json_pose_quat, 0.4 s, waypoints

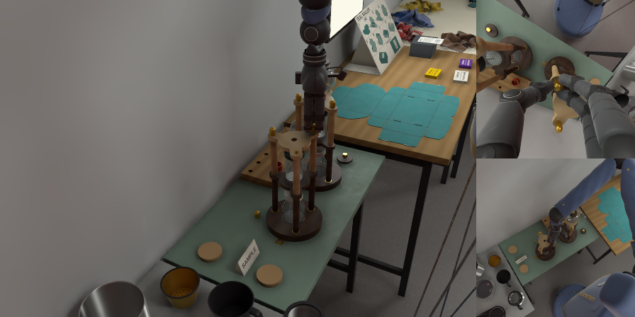R 571 -50 296, -2 4 -100, -40 91 5, 5, tips 0 -14 177, 15 15 178, -15 12 178. Base. Camera 163 998 946, 44 -70 -56, -87 -50 -7
{"arm": {"position": [0.571, -0.050, 0.296], "rotation": [0.007, 0.206, -0.978, -0.024], "gripper": 0.005, "thumb": [0.000, -0.014, 0.177], "index": [0.015, 0.015, 0.178], "middle": [-0.015, 0.012, 0.178]}, "base": [0.000, 0.000, 0.000]}

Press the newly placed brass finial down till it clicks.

{"arm": {"position": [0.571, -0.051, 0.290], "gripper": 0.000, "thumb": [0.000, -0.012, 0.176], "index": [0.015, 0.013, 0.177], "middle": [-0.015, 0.010, 0.177]}}
